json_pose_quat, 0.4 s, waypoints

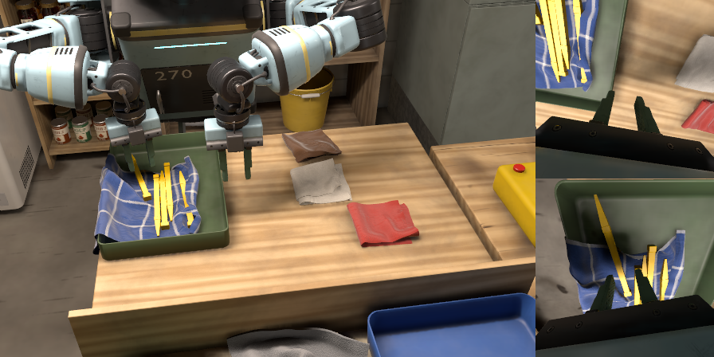R 373 -136 61, 2 2 -100, -23 97 2, 36. L 517 71 117, 8 0 -100, 1 100 0, 36. Base. Camera 1440 21 832, -78 10 -62, 14 99 -1
{"right": {"position": [0.373, -0.136, 0.061], "rotation": [0.009, -0.113, 0.993, 0.010], "gripper": 0.036}, "left": {"position": [0.517, 0.071, 0.117], "rotation": [0.040, 0.003, 0.999, 0.000], "gripper": 0.036}, "base": [0.000, 0.000, 0.000]}

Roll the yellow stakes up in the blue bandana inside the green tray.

{"right": {"position": [0.349, -0.152, 0.046], "rotation": [0.007, -0.155, 0.988, 0.012], "gripper": 0.030}, "left": {"position": [0.517, 0.072, 0.117]}}
